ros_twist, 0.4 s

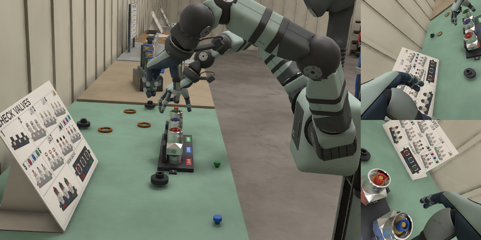R 525 -98 159, 0 0 -100, 92 39 0, 81, tips 13 -10 103, 20 89 104, 5 88 105, -8 34 55. L 504 348 315, -1 0 -100, -82 57 1, 66, tips 13 0 105, 20 -79 106, 5 -78 106, -8 -34 55. Base. Camera 365 1294 547, 10 -95 -29, -99 -12 5

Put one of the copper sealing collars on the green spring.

right_twist: {linear: {x: 0.008, y: -0.011, z: 0.005}, angular: {x: 0.00, y: 0.00, z: 0.00}}
right_gripper: {position: 0.081}
right_thumb: {thumb_x: 0.000, thumb_y: 0.006, thumb_z: 0.002}
right_index: {index_x: 0.001, index_y: -0.009, index_z: 0.002}
right_middle: {middle_x: 0.000, middle_y: -0.011, middle_z: 0.000}
right_ring: {ring_x: 0.000, ring_y: 0.000, ring_z: 0.000}
left_twist: {linear: {x: 0.000, y: 0.000, z: 0.000}, angular: {x: 0.00, y: 0.00, z: 0.00}}
left_gripper: {position: 0.066}
left_thumb: {thumb_x: 0.000, thumb_y: 0.000, thumb_z: 0.000}
left_index: {index_x: 0.000, index_y: 0.000, index_z: 0.000}
left_middle: {middle_x: 0.000, middle_y: 0.000, middle_z: 0.000}
left_ring: {ring_x: 0.000, ring_y: 0.000, ring_z: 0.000}
cmd_vel: {linear: {x: 0.000, y: 0.000}, angular: {z: 0.000}}
